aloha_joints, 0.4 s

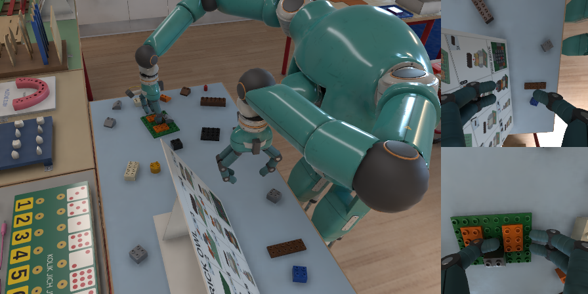R joints 75 76 -79 92 87 -66 112, 483 -380 16, 0 -1 -100, 20 -98 1, 43, tips 0 -31 130, 12 30 131, -12 30 131. L joints 102 71 -74 132 -81 84 -104, 352 161 202, 0 0 -100, -99 13 0, 56, tips 0 37 134, 12 -36 136, -12 -36 136. Torso joints 451. Base. Camera 618 707 804, -26 -71 -65, -95 32 3
[1.773, 1.239, -1.299, 2.303, -1.416, 1.469, -1.815, 0.44, 0.000, 0.037, 0.134, 0.012, -0.036, 0.136, -0.012, -0.036, 0.136, 1.302, 1.329, -1.380, 1.604, 1.525, -1.149, 1.952, 0.34, 0.000, -0.031, 0.130, 0.012, 0.030, 0.131, -0.012, 0.030, 0.131, 0.451, 0.000, 0.000, 0.000]

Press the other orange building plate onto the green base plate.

[1.772, 1.239, -1.299, 2.302, -1.417, 1.469, -1.816, 0.45, 0.000, 0.037, 0.134, 0.012, -0.036, 0.136, -0.012, -0.036, 0.136, 1.306, 1.337, -1.351, 1.634, 1.575, -1.160, 1.952, 0.34, 0.000, -0.031, 0.130, 0.012, 0.030, 0.130, -0.012, 0.030, 0.130, 0.451, 0.000, 0.000, 0.000]
